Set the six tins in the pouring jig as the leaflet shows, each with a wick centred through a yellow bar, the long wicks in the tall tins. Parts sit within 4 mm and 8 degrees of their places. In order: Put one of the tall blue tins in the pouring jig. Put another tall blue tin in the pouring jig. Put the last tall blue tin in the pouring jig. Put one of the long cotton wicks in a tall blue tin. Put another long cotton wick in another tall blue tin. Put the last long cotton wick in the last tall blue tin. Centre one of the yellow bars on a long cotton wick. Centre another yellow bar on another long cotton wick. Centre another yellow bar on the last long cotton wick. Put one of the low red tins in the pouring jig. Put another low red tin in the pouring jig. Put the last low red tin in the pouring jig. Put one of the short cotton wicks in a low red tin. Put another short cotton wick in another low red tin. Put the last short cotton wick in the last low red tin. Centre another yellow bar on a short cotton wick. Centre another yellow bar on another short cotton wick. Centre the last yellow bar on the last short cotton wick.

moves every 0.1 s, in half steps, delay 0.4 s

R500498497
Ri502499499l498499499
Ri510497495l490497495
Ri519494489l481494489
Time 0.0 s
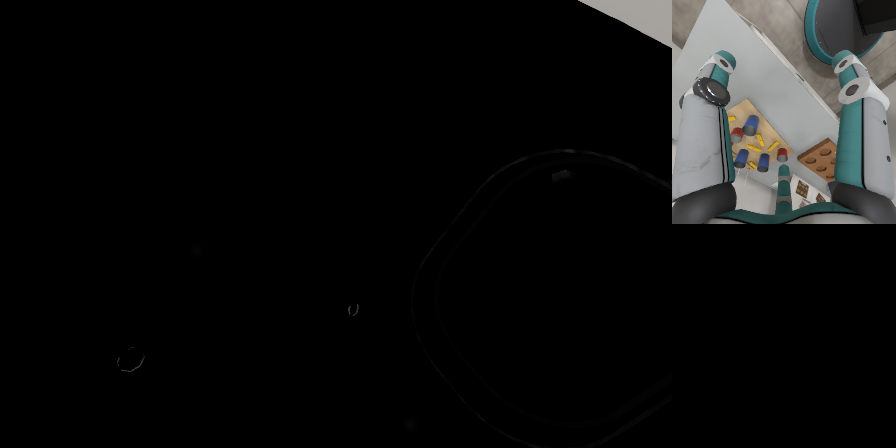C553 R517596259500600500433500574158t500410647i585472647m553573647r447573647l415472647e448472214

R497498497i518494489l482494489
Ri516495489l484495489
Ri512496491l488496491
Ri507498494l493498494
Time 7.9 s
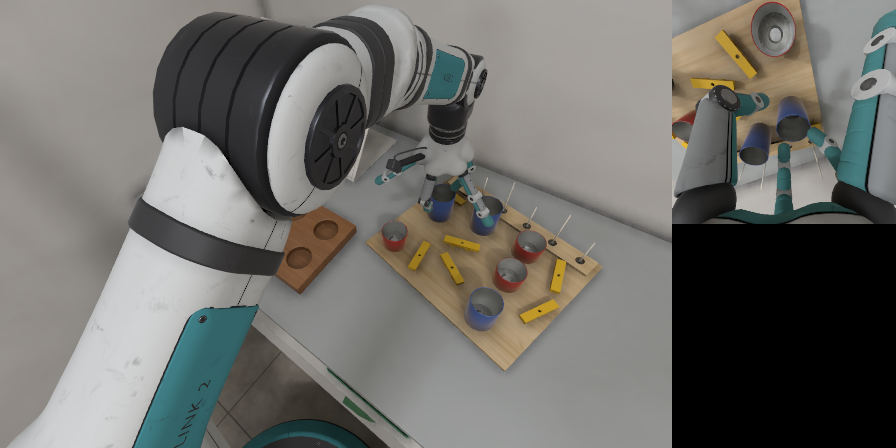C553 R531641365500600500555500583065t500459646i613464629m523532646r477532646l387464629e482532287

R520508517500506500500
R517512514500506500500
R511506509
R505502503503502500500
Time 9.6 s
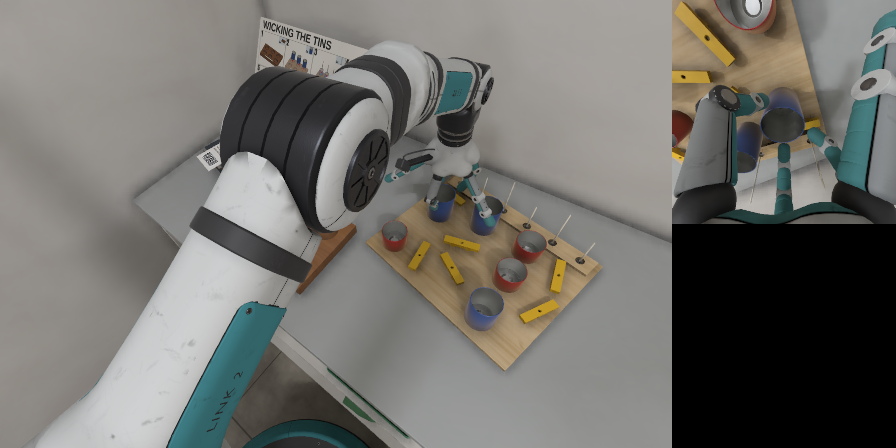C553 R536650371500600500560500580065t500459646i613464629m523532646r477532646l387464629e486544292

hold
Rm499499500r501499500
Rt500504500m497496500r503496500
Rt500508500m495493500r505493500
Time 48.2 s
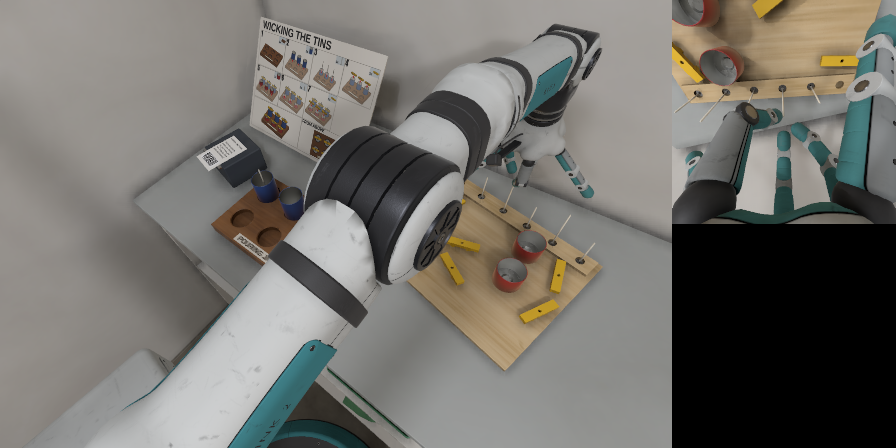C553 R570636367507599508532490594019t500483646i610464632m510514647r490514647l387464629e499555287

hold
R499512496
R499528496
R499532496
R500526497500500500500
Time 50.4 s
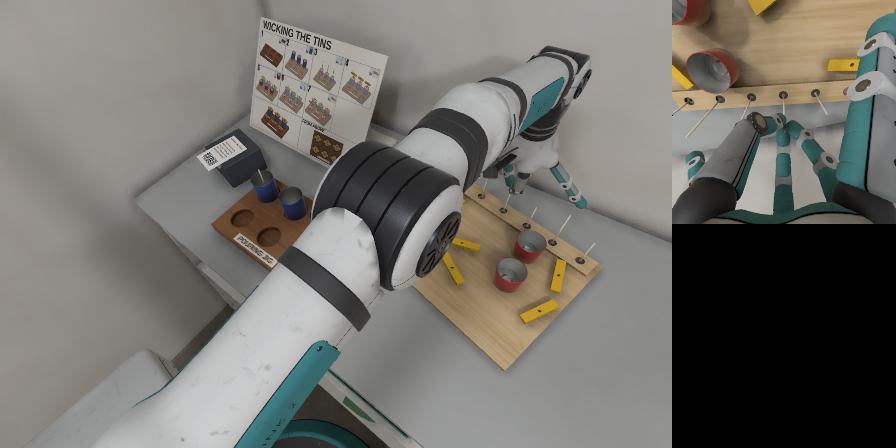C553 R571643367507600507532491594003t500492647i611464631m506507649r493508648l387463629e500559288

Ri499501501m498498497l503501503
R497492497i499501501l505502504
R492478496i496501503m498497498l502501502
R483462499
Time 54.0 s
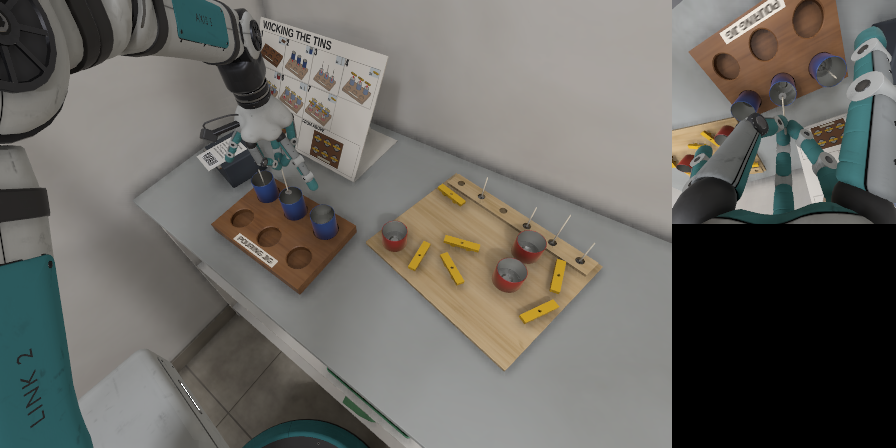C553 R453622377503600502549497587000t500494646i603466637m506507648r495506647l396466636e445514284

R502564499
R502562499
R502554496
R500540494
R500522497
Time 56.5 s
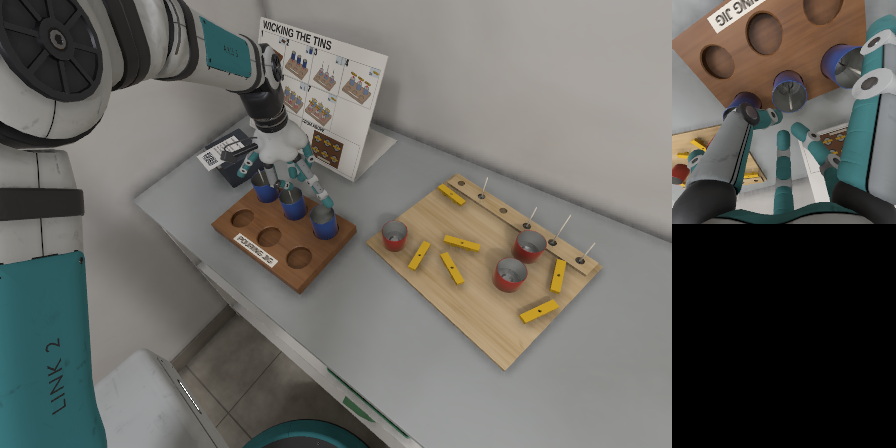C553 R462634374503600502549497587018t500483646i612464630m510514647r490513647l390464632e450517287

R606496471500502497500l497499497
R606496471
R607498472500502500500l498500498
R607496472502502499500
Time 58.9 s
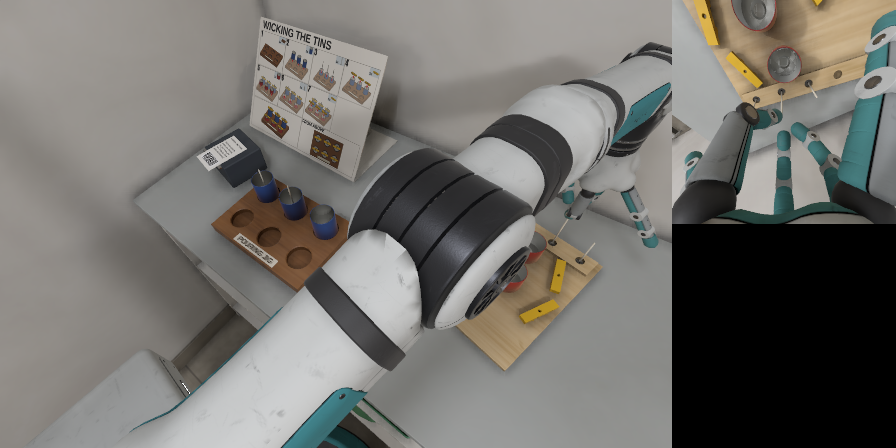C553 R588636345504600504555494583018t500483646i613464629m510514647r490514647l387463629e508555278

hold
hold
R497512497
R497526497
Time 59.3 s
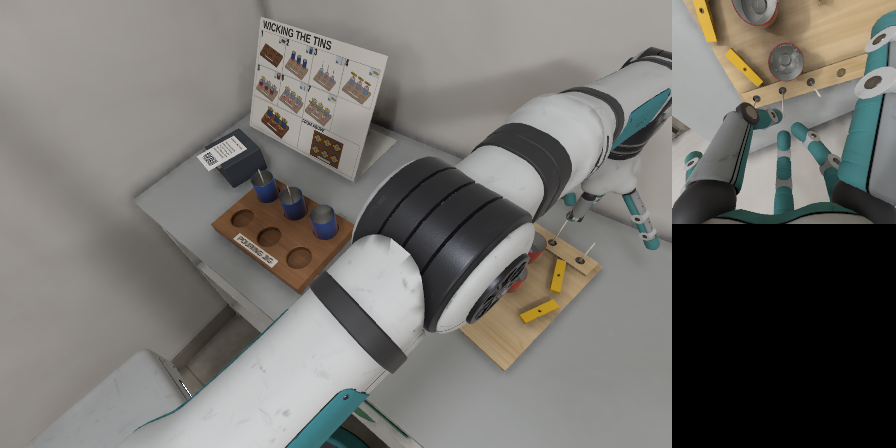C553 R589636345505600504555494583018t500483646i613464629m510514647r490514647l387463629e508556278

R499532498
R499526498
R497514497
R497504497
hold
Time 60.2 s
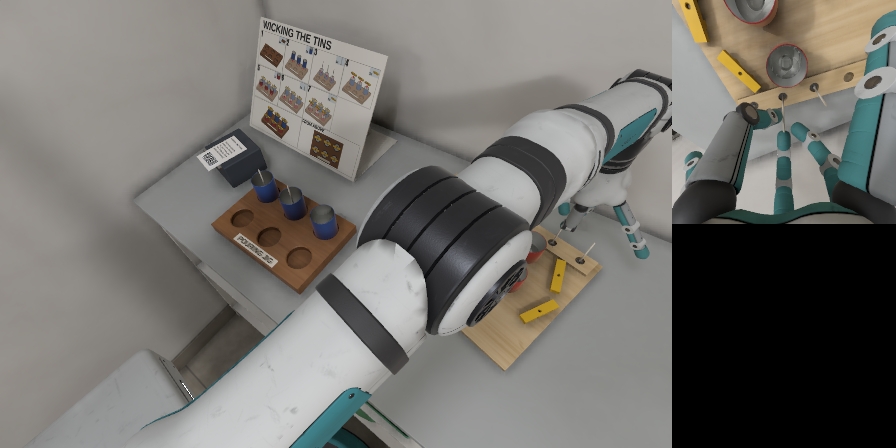C553 R588643345505600504555494583018t500483646i613464629m510514647r490514647l387463629e508559279

hold
Rt500506499m496495499r504495499
Rt500506499m496495499r504495499
Rt500506500m496494501r504495500
Rm495494502r504495501
Rt500505500r505495501
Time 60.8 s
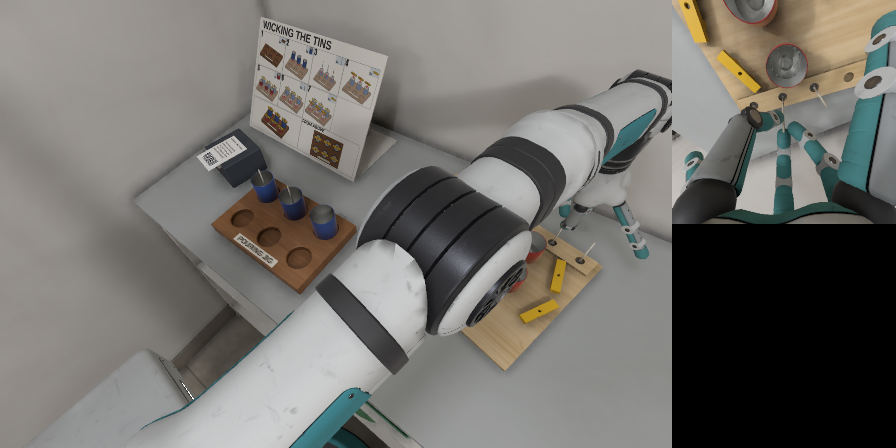C553 R588643345505600504555494583009t500487647i613464629m507509647r492510647l387463629e508559279

Rt500503498i499500501m496495497r503497497l502500502
Ri496501504l504501504
Ri494502505l505501504
Ri496501504m498497498r501499498
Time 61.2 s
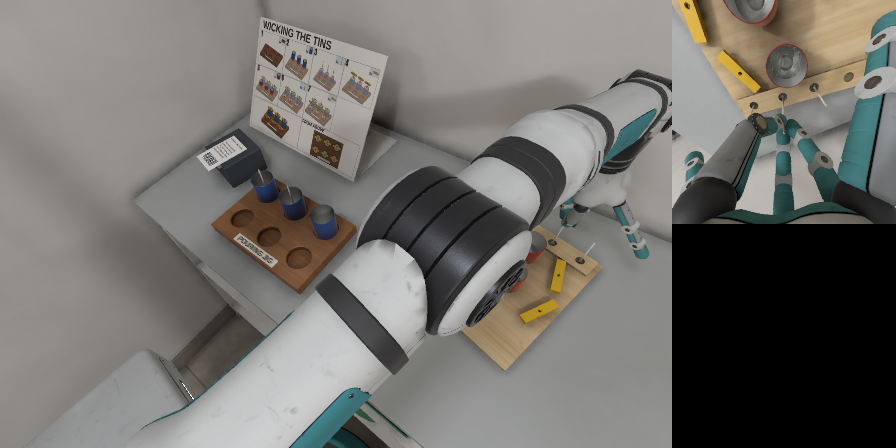C553 R588643345505600504555494583000t500492648i613464629m505506650r494506649l387463629e508558279

R499492498
R497474497i497501502r502498498l504502503
R492454499500502500500i498501501
R467442502
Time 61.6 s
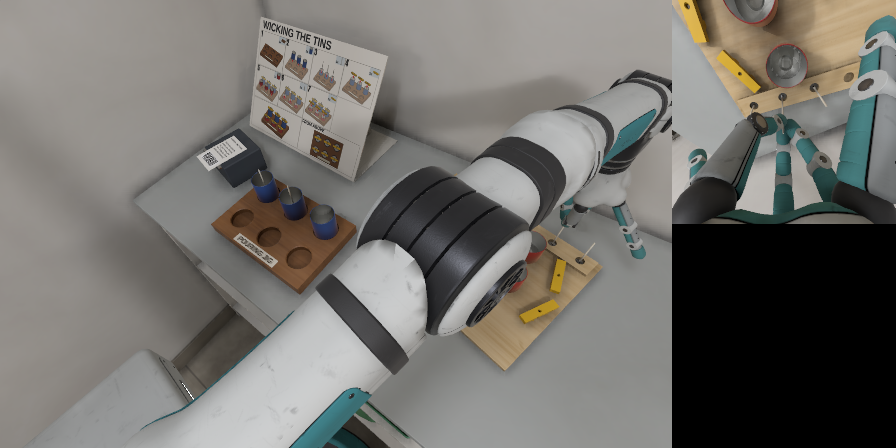C553 R588643345505600504555494583000t500492647i608465634m505505649r494506647l392465633e508559279

R440442506498500501500i498501501r501498499
R417448510
R403462512
R395474512498500501500
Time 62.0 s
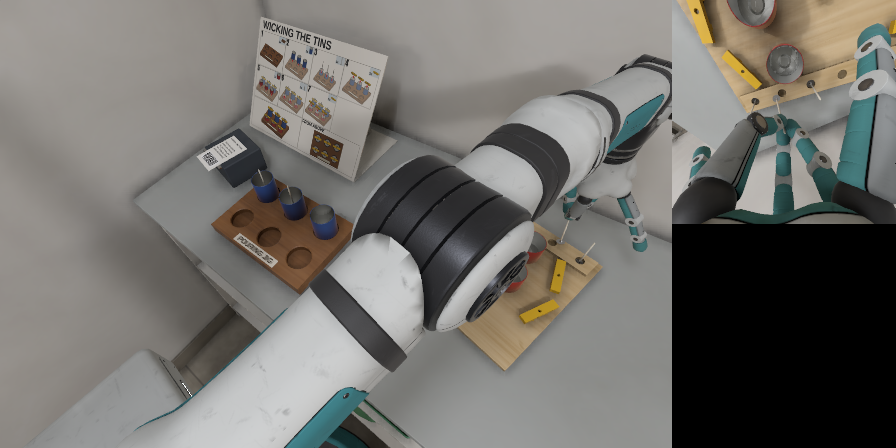C553 R586636345505600504556494583000t500492647i605466635m505505649r494506647l395466636e506551278

R395482512
R395486512
R395486512
R395486512500500503500
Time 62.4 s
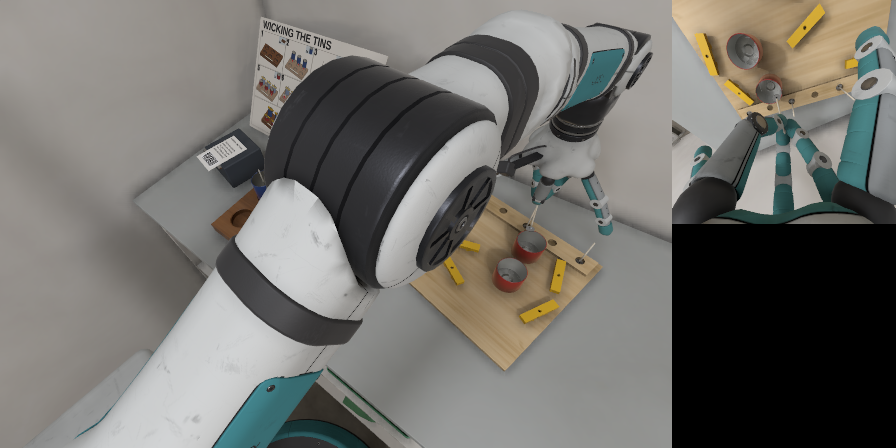C553 R566627348505600503555495583000t500492647i604466636m505505649r494506647l396466636e495532277

R395486512
R395488512m497496497l501500501
R394488514498500501500
R394486514
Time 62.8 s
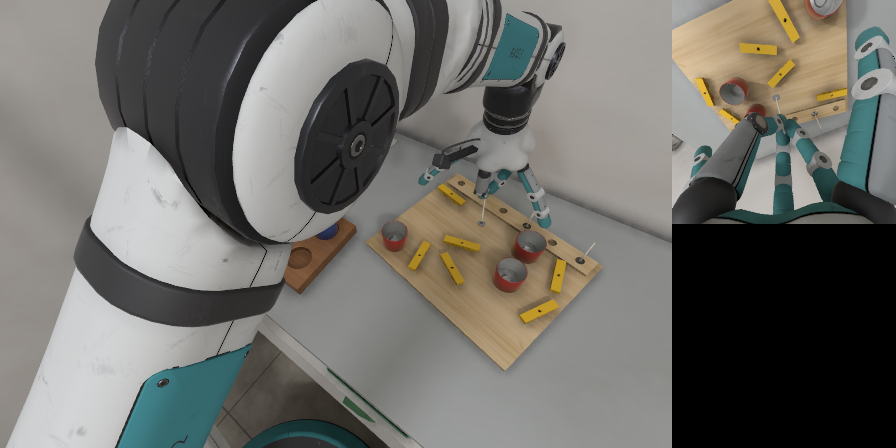C553 R543625351504600503556495583000t500492647i604466636m505505649r494506647l396466636e483520276

R395486512500500503500
R397486511500500503500
R397488514
R395488512500500503500
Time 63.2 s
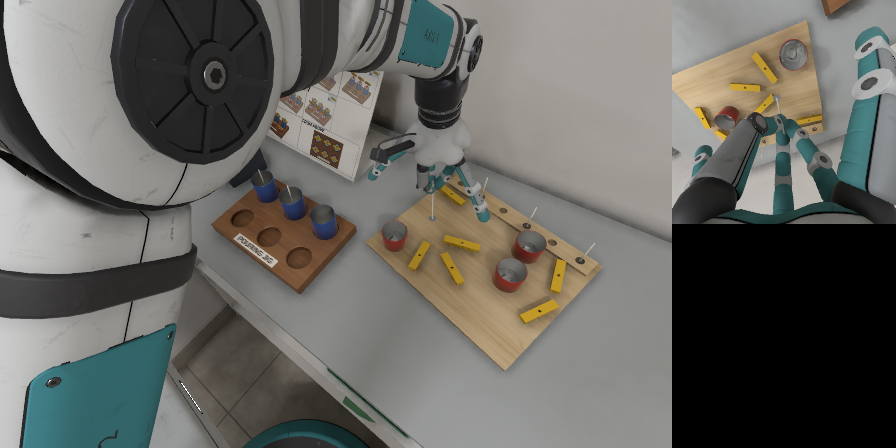C553 R520622355504600502556496583000t500492647i604466636m504505649r494506647l396466637e471513275

R395488512
R403490512498500501500
R412496511498500501500
R427502509
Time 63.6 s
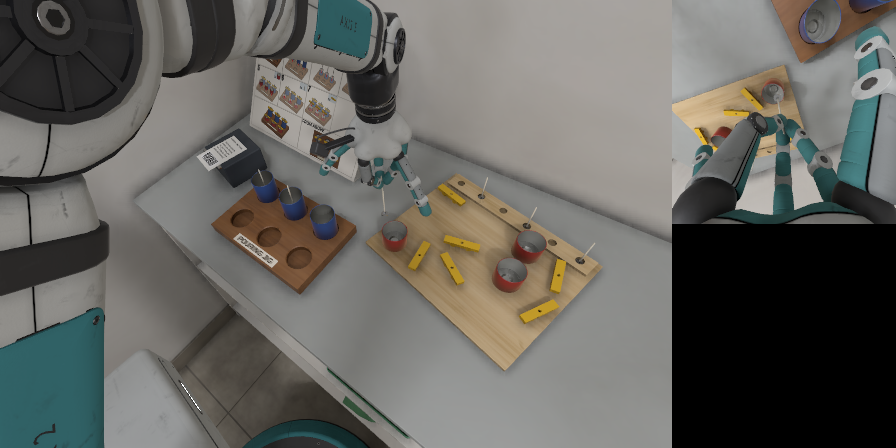C553 R497620358503600502556497583000t500492647i604466636m504505649r494506647l396466637e462508273

R440506506500500503500
R460510502
R479512500
R490508498
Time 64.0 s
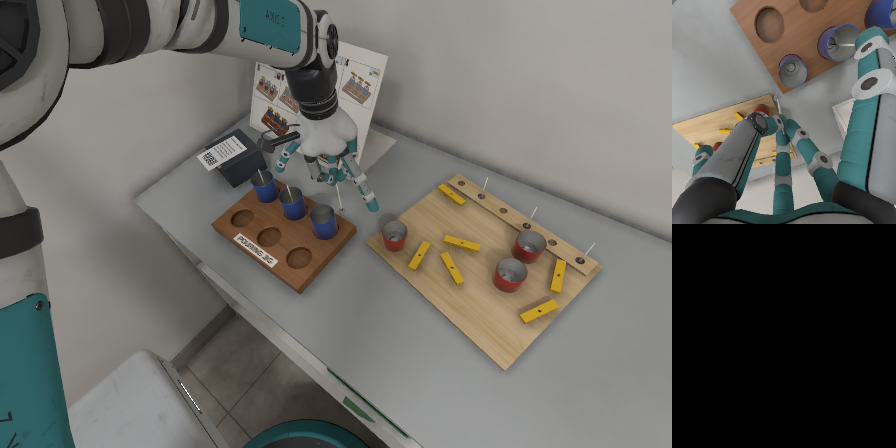C553 R478619361503600501556498583000t500492647i604466636m504505649r494506647l396466637e454507274

R496502498
hold
R500498497
hold
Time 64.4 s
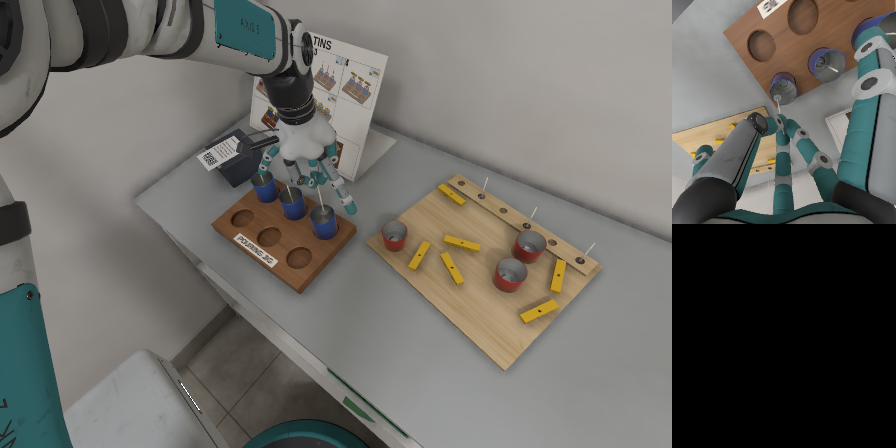C553 R472622362502600501556498583000t500492647i604466636m504505649r494506647l397466637e453507275

hold
R500524497507500502500
R499552496511500504500
R499564496512500505500
R499562496512500505500
R500554494508500504500
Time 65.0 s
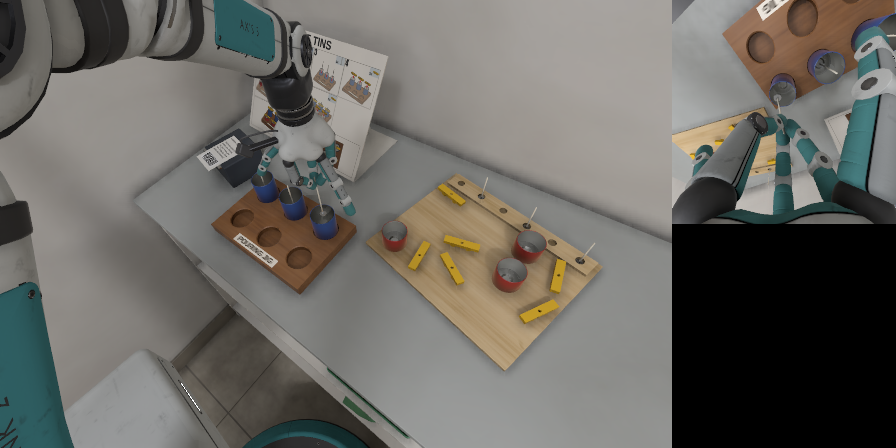C553 R471624362501600503556497583000t500492647i604466636m504505649r494506647l396466637e453507275

R500540494
R500522497
R500512497
hold
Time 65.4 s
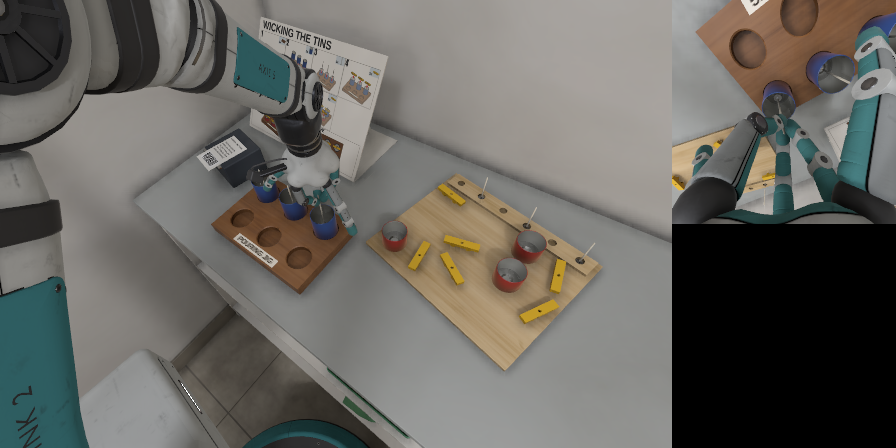C553 R471638362498599510556493583000t500492647i604466636m504505649r494506647l397466637e455510279

hold
R500500497t500502499m499497499
Rt500501500m500499500r500499500
Rt500499500m500500499r500501500
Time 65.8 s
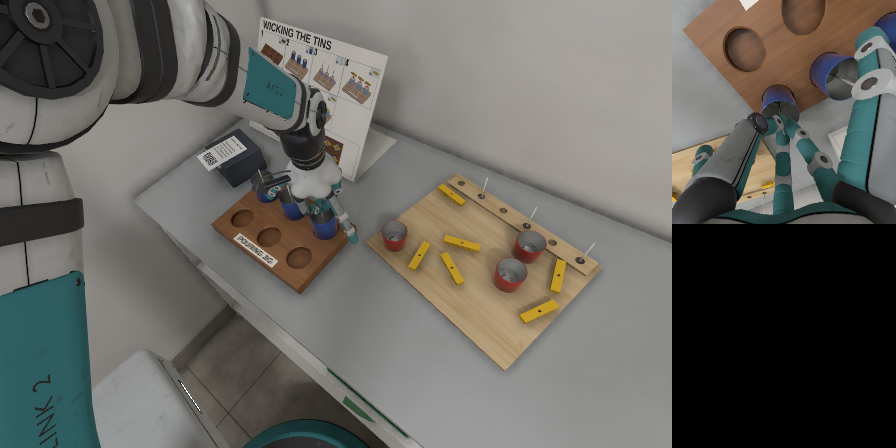C553 R471641362498599510556493582000t500493646i604466636m504504649r494506647l397466637e455512280

R499498498m500501498r499501500
Rt500499500m501501498
R500496497t500499500m501502499r499501500
R500494497t500496500m502503500r498503500
R500490497t500493500i503499498m504507500r497505500l497499498
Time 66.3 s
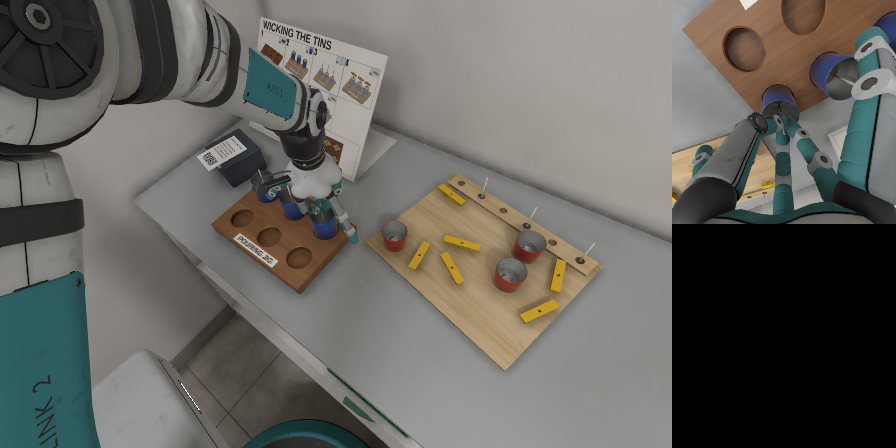C553 R471642362498599510556493582001t500492647i604466636m505505648r493507647l397466637e455512280

R502472496t500490500i506498496m506509500r496508500l494498495
R508454494500502500500t500489500i506498495m507510500r495509500l493498494
R536460480500510500500i506498495l494498495
R567478467498518501500t500496500m503505500
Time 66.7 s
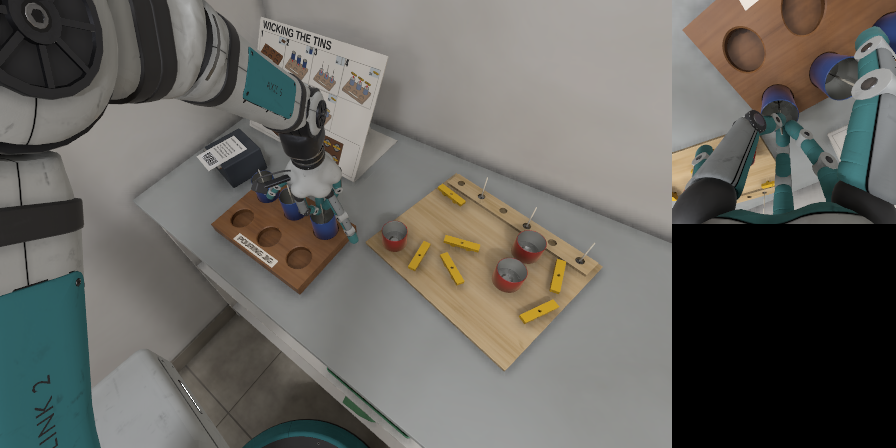C553 R471641362498599510556493582007t500488647i604466636m507508647r492509647l396466637e455512280

R589500459496522501500l498499498
R594516457496526501500l499500499
R594526457496528501500
R593528455494528500500l497499497
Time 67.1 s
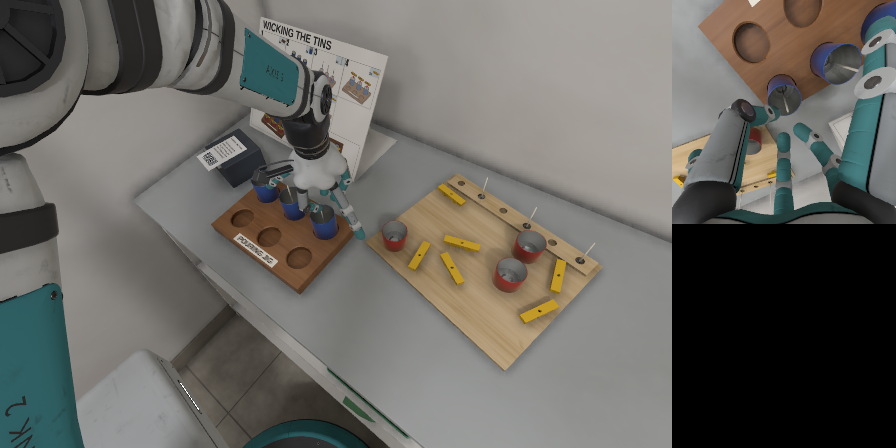C553 R479634358498599510562493578028t500478647i611464630m513517647r487517647l388464630e457508275

R593530455494528500500l497499497
R593530455496530501500
R593530455494530500500
R592530457494528500500
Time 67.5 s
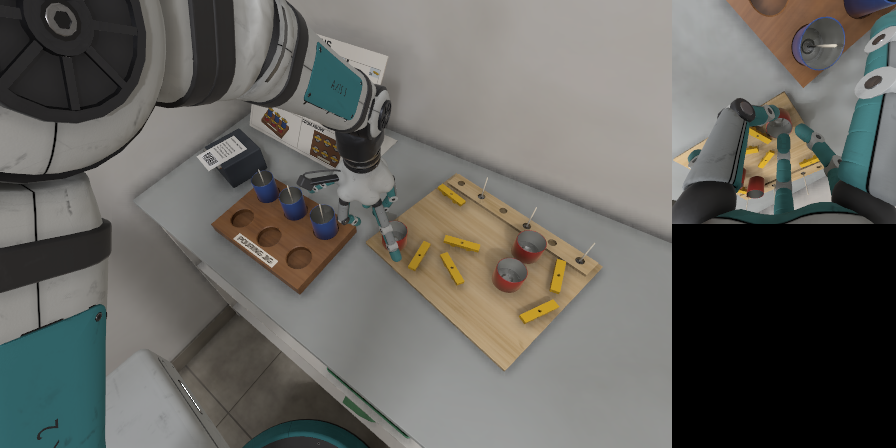C553 R499639349499600507576497565029t500477647i612464630m513518647r487518647l389464631e466511275

R586532462496526498500
R577532464496524498500
R562532468497520497500
R549530474499516498500
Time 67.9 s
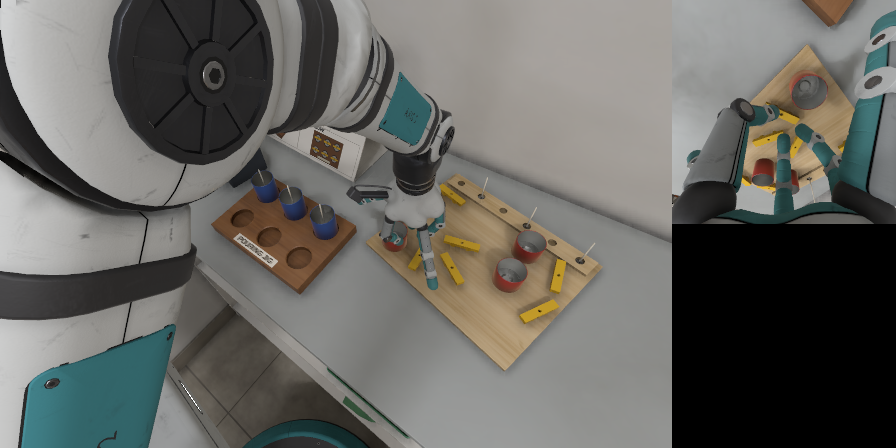C553 R520646340499600503589500546029t500477647i612464630m513518647r487518647l388464630e477516275

R531524484499512498500
R516518491499508498500
R506512495499504498500
hold
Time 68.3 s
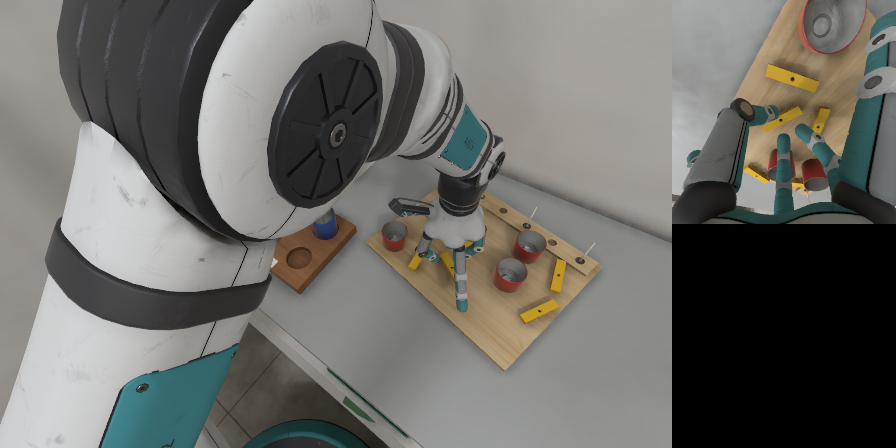C553 R534653334499600501595500532029t500477647i612464630m513518647r487518647l388464630e485522276

hold
hold
R500498497
hold
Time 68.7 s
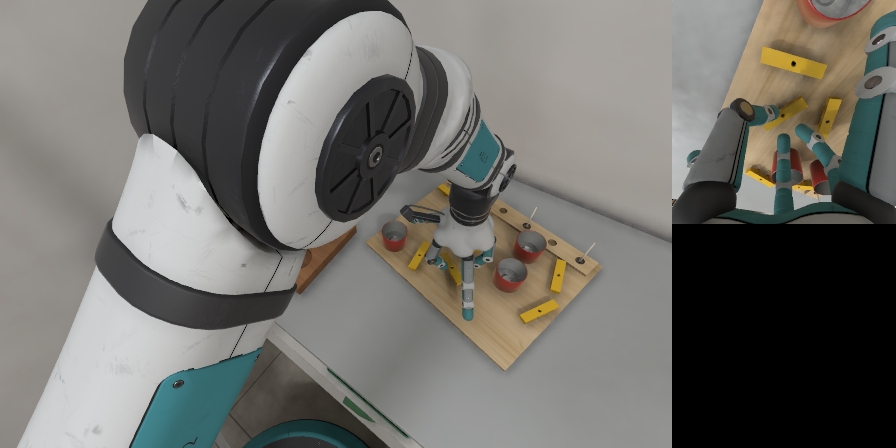C553 R536656333500600500596500528029t500477647i612464630m513518647r487518647l388464630e487524276

hold
R500512497
R500524497
R500528497
R500522497
R500514497
hold
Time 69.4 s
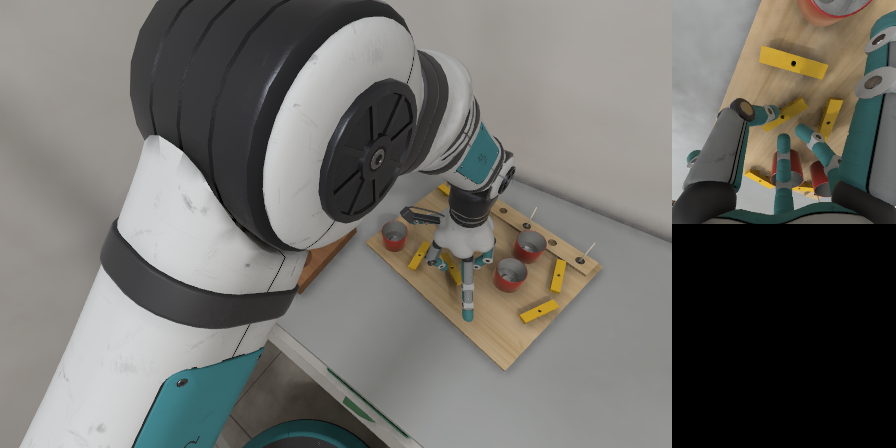C553 R536659333500600500596500528029t500477647i612464630m513518647r487518647l388464630e488526277

R500500497
hold
hold
Rt500504500m498497500r503497500l499499499
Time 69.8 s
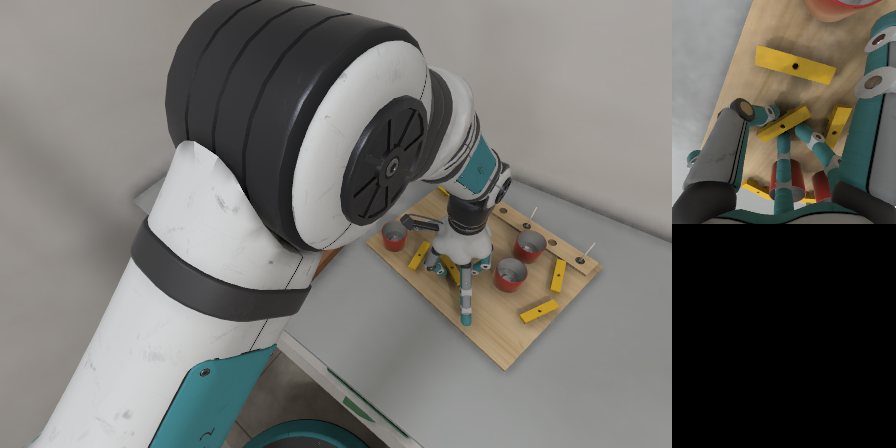C553 R537663333500600500596500528029t500477647i612464630m513518647r487518647l388464630e489528278

Rt500507500m496494500r505494500
Rt500510500m494491500r507492500
Rt500505500m496495500r504495500l499500499
Rm496495499r501499499
Rt500504498i499500501m498498498r502497498l501500500
Ri496501503l501501501
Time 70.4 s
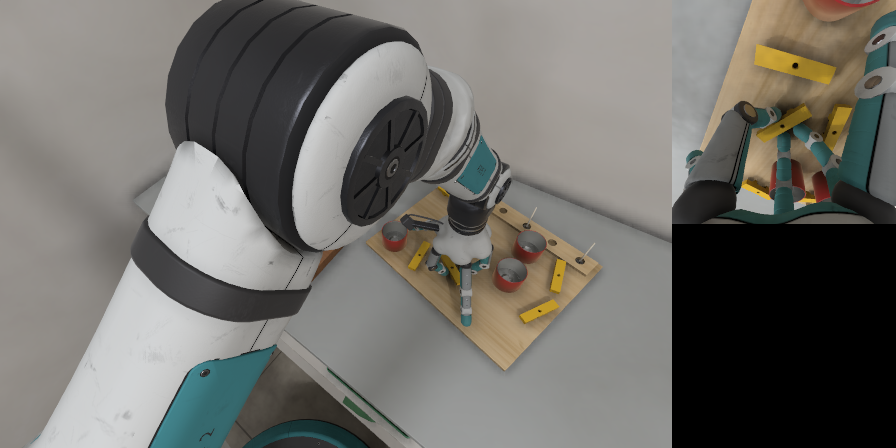C553 R537663333500600500596500528018t500483647i612464630m510514647r490513647l388463630e489528278

R497500497i495502504m499498498l501501501
R497486497i495502504l500501500
R499464498
R491438505501498502500t500503498i498501502r501497498l499499499
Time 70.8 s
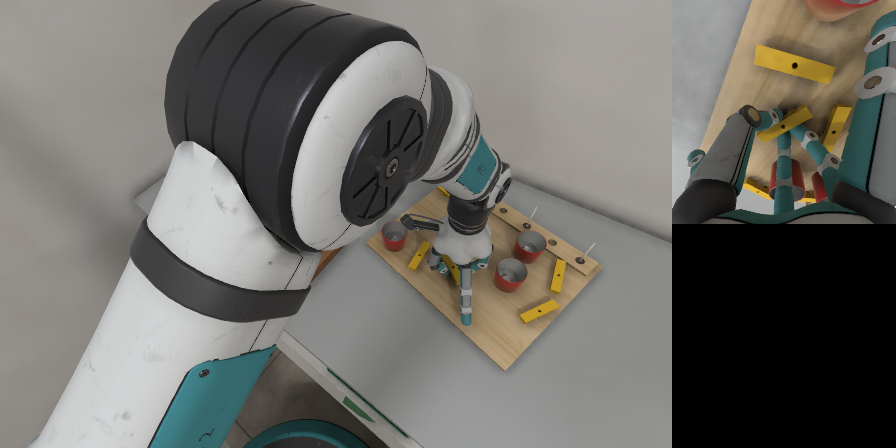C553 R537663333500600500596500528016t500484647i611464630m509513647r491513647l391464632e489528278

R478420511501496502500
R457416521500492500500
R437426534500488500500
R421444546500486500500
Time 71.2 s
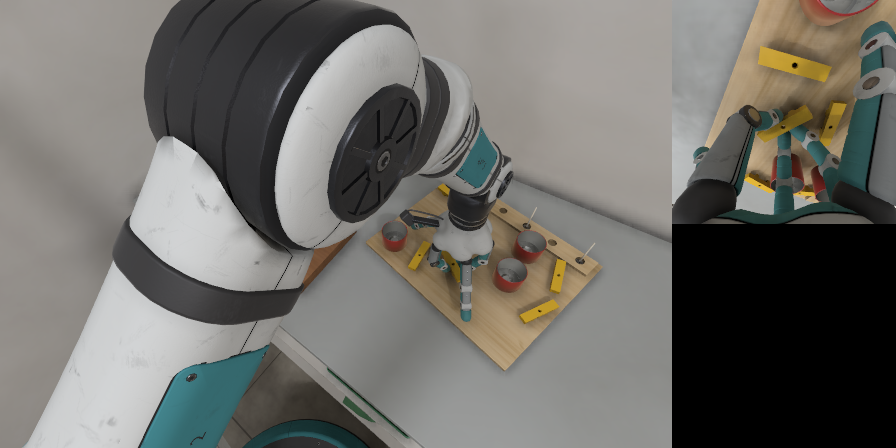C553 R536656334500600500596500529016t500484647i607466634m509513647r491513647l394466635e487523276

R412462551500486500500
R408474552498484501500
R408482552500484503500
R406484553501484502500i499500501m500497499r500497499
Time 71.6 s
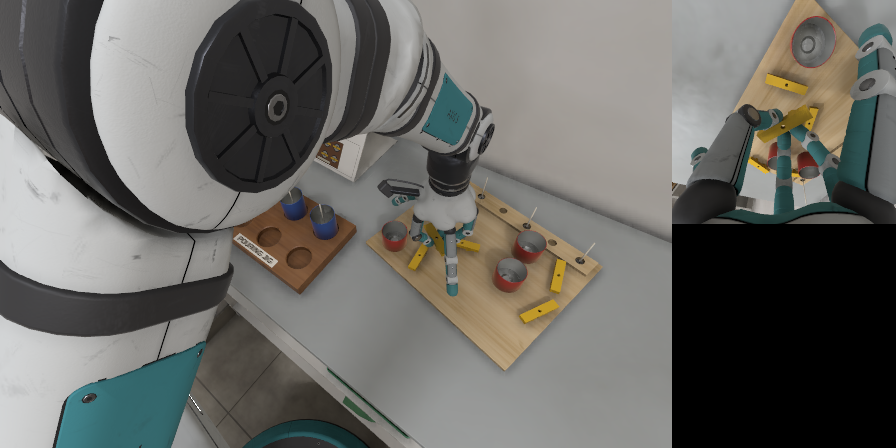C553 R523640341500600500593500537016t500484647i606466635m509513647r491512647l392465634e477515274

R405486552500484500500
R405486552500486500500
R406486553501486502500
R406486553501484502500
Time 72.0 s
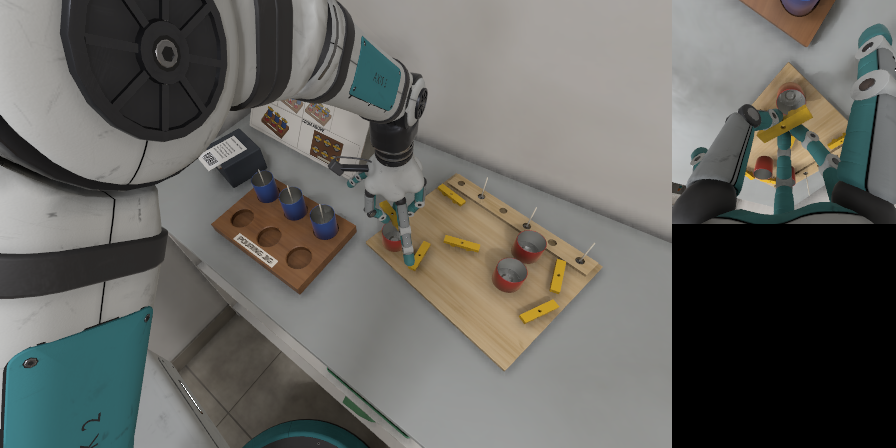C553 R503636353500600500588500547016t500484647i606466635m509513647r491512647l392465634e467513278

R406486553501484502500
R405486554501484502500
R405486554501484502500
R406488553501486502500
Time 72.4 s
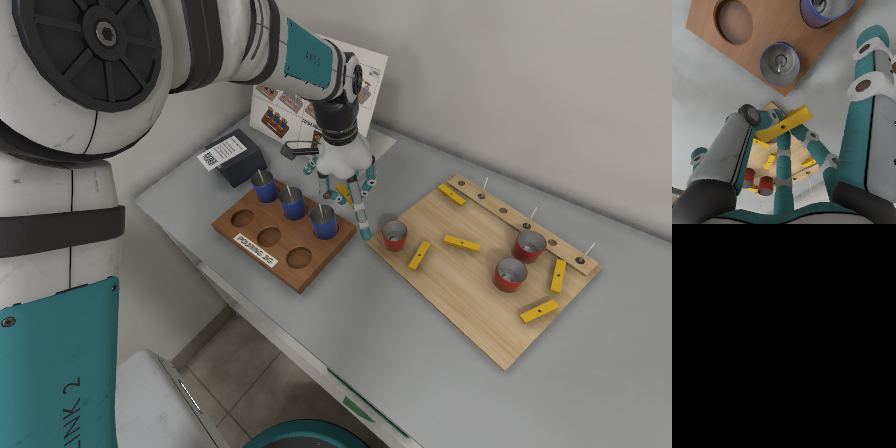C553 R482634365500600500582500557016t500484647i605466636m510513647r491512647l392465634e458515283

R406488553500486500500
R409488551500484500500
R412492548501486502500
R424496543501488502500
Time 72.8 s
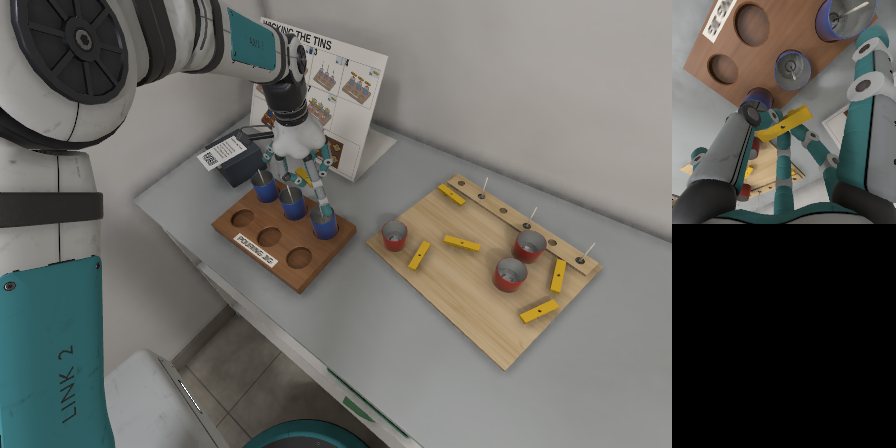C553 R461631377500600500575500566016t500484647i605466636m510513647r491512647l392465634e450519288

R437502534501490502500
R454508523501492502500
R472512513503494500500
R487510506502496499500
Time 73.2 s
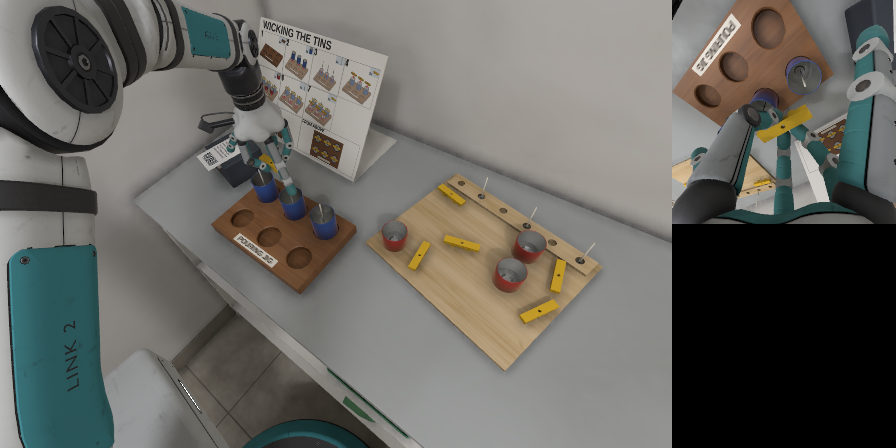C553 R442630388500600499568500574016t500484647i605466636m510513647r491512647l392465634e442525295

R494506500
R499500498501500502500
hold
R500498497
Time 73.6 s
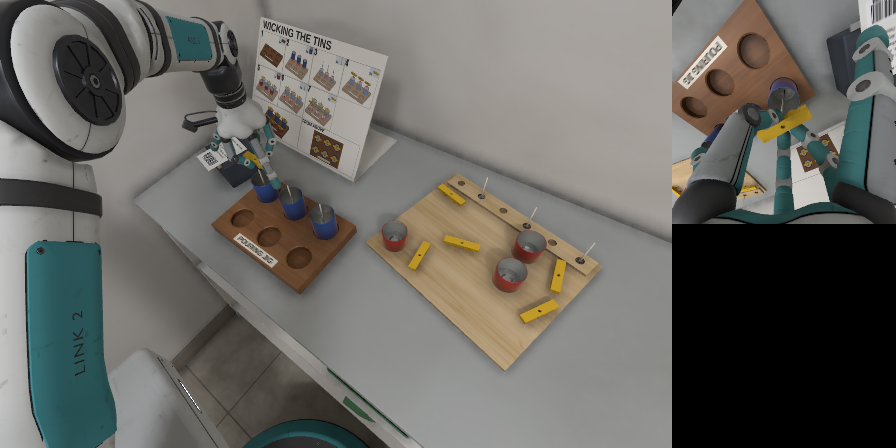C553 R435632392500600500564500577016t500484647i605466636m510513647r491512647l392465634e439530298

hold
hold
hold
R499512496500498500500
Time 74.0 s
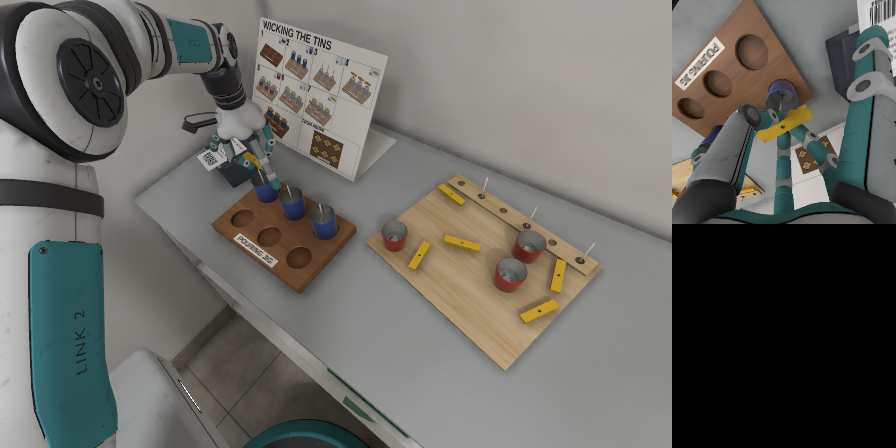C553 R435633392500600500564500577016t500484647i605466636m510513647r491512647l392465634e439530298

R500528494500496500500
R500538494500496500500
R502538496500496500500
R500534494
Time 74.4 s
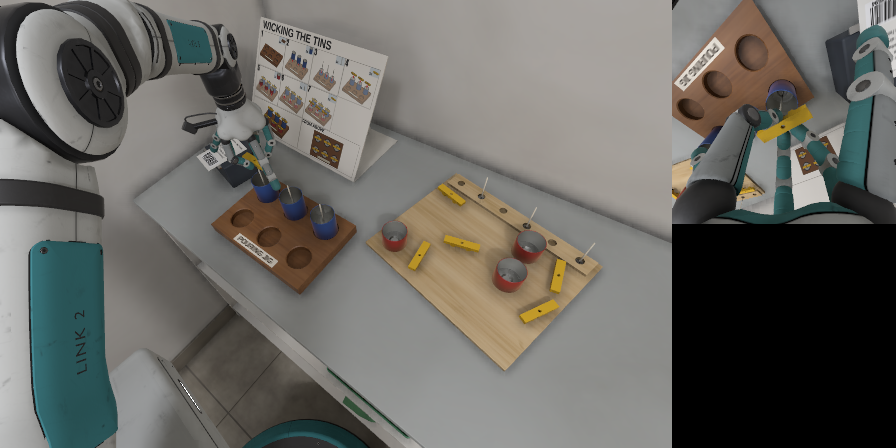C553 R435634392500600500564500577016t500484647i605466636m510513647r491512647l392465634e439530298

R500524497
R500514497
R500506497
hold
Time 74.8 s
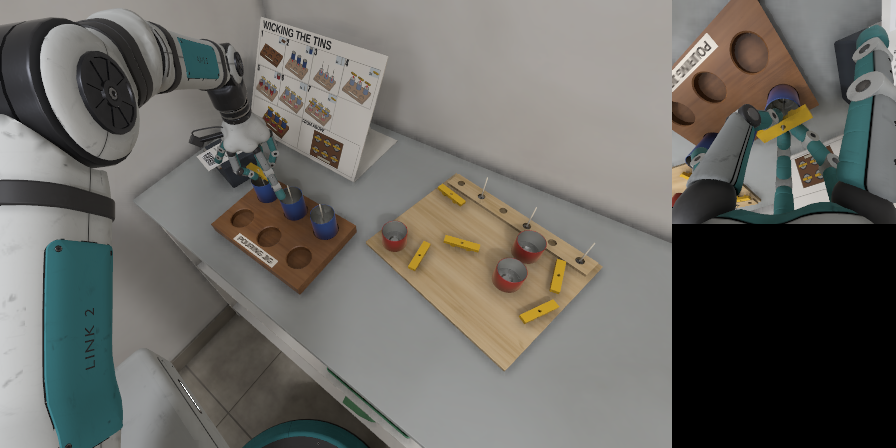C553 R435643392500600500562500579016t500484647i605466636m510513647r491512647l392465634e439534300

hold
hold
Rt500502499m500499500r500499500
R500496497t500501500m500499500r500499500l499500500
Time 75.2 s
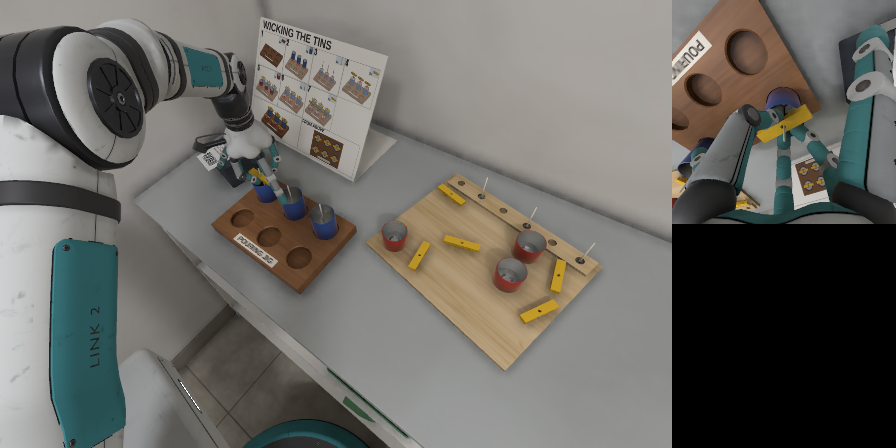C553 R435645392500600500562500579016t500484647i605466636m510513647r491512647l392465634e439535301

Rt500499500m500501500r500501500
Rm501501500r499501500
Rt500499500l500500501
R500490497t500499500m501502500r499501500l502500502
R500470497t500498500m502503500r498502500l501500501
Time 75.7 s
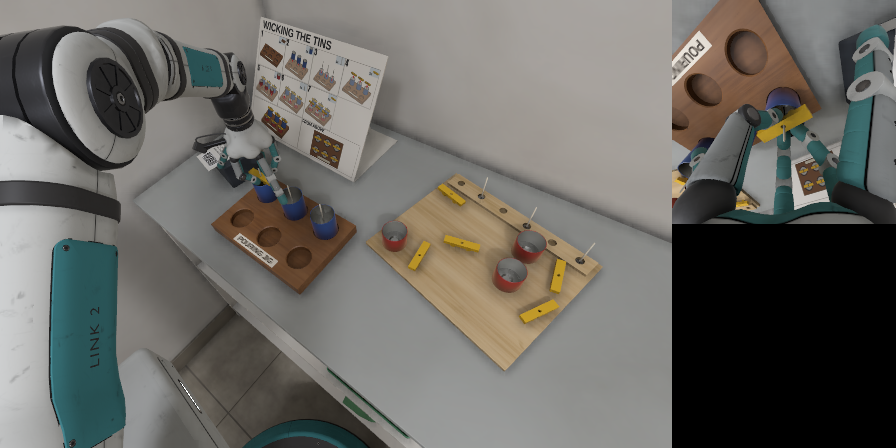C553 R435645392500600500562500579017t500483648i605466636m510513647r491513647l392465634e439535301

R502448496i501500499m501502500l499500500
R511430488502498499500i504499496l497499497
R527424480500496500500t500500499i506498495l495499496
R553442463500488500500i506498495
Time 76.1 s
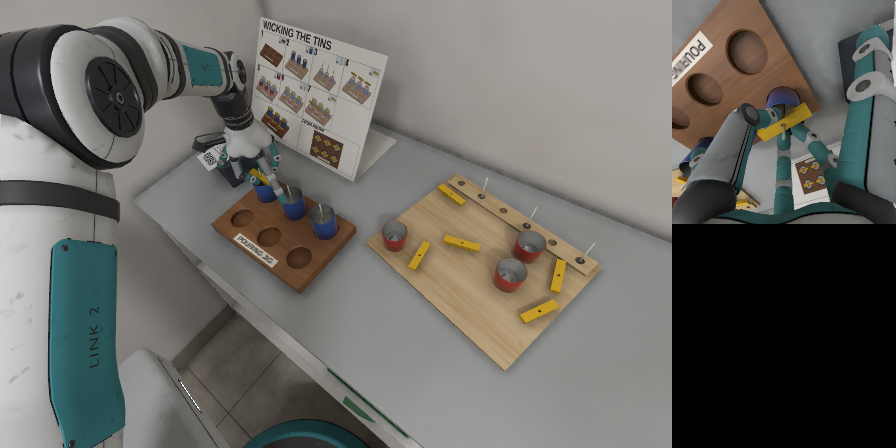C553 R435642392500600500562500579020t500481648i605466636m511515647r490514647l393465634e439534300

R578470450500482500500i505498496m500500499l497499497
R590492442500480500500
R593502440500478500500
R592510441499478498500
